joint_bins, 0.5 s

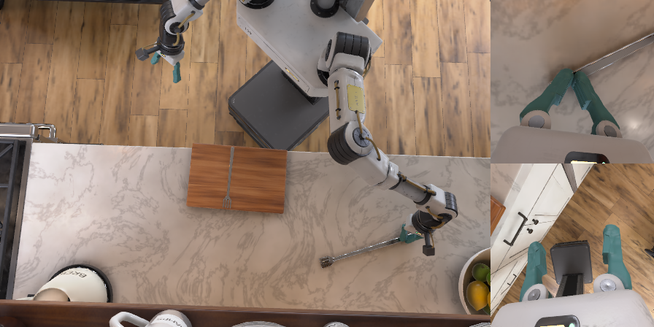R joints -90 20 -95 127 -139 -36 -37, 444 -156 155, 41 4 -91, 10 -99 0, 72. L joints 35 75 -69 84 -79 -74 -99, 250 684 21, 43 19 -88, 40 -91 0, 0. Torso joints 687. Camera 601 336 1243, -12 -12 -99, -73 68 1

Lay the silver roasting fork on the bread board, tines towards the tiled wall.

128 128 128 128 128 128 128 254 115 115 125 177 122 109 67 0 128
